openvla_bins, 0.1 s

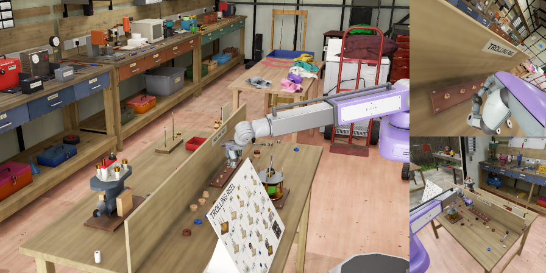R 116 129 1950, 0 93 36, -26 -35 90, 3, tips 18 30 104, 18 65 105, 7 32 74, -8 29 68, -17 31 60. Base. Camera 907, 0 -93 -36

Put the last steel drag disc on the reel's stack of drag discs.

142 121 118 128 119 125 0 128 128 128 128 128 128 128 128 128 128 128 128 128 128 128 128 128 128
